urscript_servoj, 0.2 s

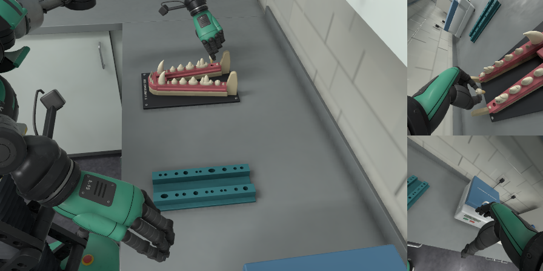R joints 69 70 -32 123 -105 98 -138, 427 -278 323, 0 0 -100, 100 0 0, 96, tips 15 -12 123, 21 106 124, 4 106 125, -13 107 122, -28 104 102. L joints 79 70 -78 57 126 -68 -101, 543 506 117, 33 9 -94, -31 95 -2, 5, tips 15 -32 124, 16 -61 125, 7 -44 67, -10 -41 59, -22 -41 54. Torso joints 330. Camera 537 -549 800, -1 70 -71, 100 4 3
servoj([1.2024, 1.2246, -0.5557, 2.1491, -1.8360, 1.7170, -2.4057]) # right
rq_move(0) # right
set_thumb([0.015, -0.012, 0.123]) # right
set_index([0.021, 0.106, 0.124]) # right
set_middle([0.004, 0.106, 0.125]) # right
set_ring([-0.013, 0.107, 0.122]) # right
set_little([-0.028, 0.104, 0.102]) # right
servoj([1.3775, 1.2195, -1.3691, 0.9874, 2.2044, -1.1952, -1.7678]) # left
rq_move(242) # left
set_thumb([0.015, -0.032, 0.124]) # left
set_index([0.016, -0.061, 0.125]) # left
set_middle([0.007, -0.044, 0.067]) # left
set_ring([-0.010, -0.041, 0.059]) # left
set_little([-0.022, -0.041, 0.054]) # left
set_torso([0.330])

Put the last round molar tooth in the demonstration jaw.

servoj([1.2014, 1.2254, -0.5556, 2.1485, -1.8356, 1.7162, -2.4066]) # right
servoj([1.3520, 1.1363, -1.3472, 0.7713, 2.2247, -1.2581, -1.8915]) # left
rq_move(255) # left
set_thumb([0.016, -0.039, 0.123]) # left
set_index([0.016, -0.054, 0.124]) # left
set_middle([0.007, -0.044, 0.066]) # left
set_little([-0.021, -0.040, 0.054]) # left
